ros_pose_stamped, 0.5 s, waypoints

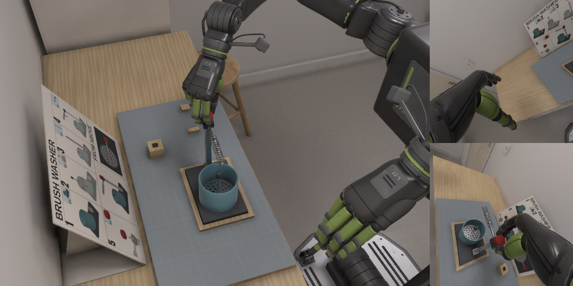R 490 -248 259, 2 3 -100, 75 66 3, 20, tips 15 30 124, 23 64 125, 6 66 125, -10 42 56, -22 42 51. L 422 197 401, 0 0 -100, -100 0 0, 96, tips 15 12 123, 21 -106 124, 4 -106 125, -13 -107 122, -28 -104 102. Camera 768 460 1010, -26 -61 -75, -93 38 0
right_pose: {position: {x: 0.4899, y: -0.2484, z: 0.2588}, orientation: {x: 0.412, y: 0.911, z: 0.016, w: 0.003}}
right_gripper: {position: 0.0198}
right_thumb: {thumb_x: 0.0150, thumb_y: 0.0300, thumb_z: 0.1244}
right_index: {index_x: 0.0233, index_y: 0.0638, index_z: 0.1250}
right_middle: {middle_x: 0.0064, middle_y: 0.0658, middle_z: 0.1253}
right_ring: {ring_x: -0.0103, ring_y: 0.0423, ring_z: 0.0557}
right_little: {little_x: -0.0221, little_y: 0.0417, little_z: 0.0510}
left_pose: {position: {x: 0.4217, y: 0.1974, z: 0.4011}, orientation: {x: 0.707, y: -0.707, z: -0.001, w: 0.001}}
left_gripper: {position: 0.0960}
left_thumb: {thumb_x: 0.0151, thumb_y: 0.0120, thumb_z: 0.1231}
left_index: {index_x: 0.0211, index_y: -0.1057, index_z: 0.1242}
left_middle: {middle_x: 0.0040, middle_y: -0.1062, middle_z: 0.1253}
left_ring: {ring_x: -0.0125, ring_y: -0.1069, ring_z: 0.1216}
left_little: {little_x: -0.0281, little_y: -0.1044, little_z: 0.1022}

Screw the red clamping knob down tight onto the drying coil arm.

right_pose: {position: {x: 0.4902, y: -0.2484, z: 0.2575}, orientation: {x: 0.753, y: 0.658, z: 0.008, w: 0.010}}
right_gripper: {position: 0.0046}
right_thumb: {thumb_x: 0.0170, thumb_y: 0.0497, thumb_z: 0.1184}
right_index: {index_x: 0.0220, index_y: 0.0559, index_z: 0.1228}
right_middle: {middle_x: 0.0060, middle_y: 0.0548, middle_z: 0.1213}
right_ring: {ring_x: -0.0106, ring_y: 0.0423, ring_z: 0.0561}
right_little: {little_x: -0.0218, little_y: 0.0416, little_z: 0.0507}
left_pose: {position: {x: 0.4221, y: 0.1976, z: 0.4007}, orientation: {x: 0.707, y: -0.707, z: -0.001, w: 0.001}}
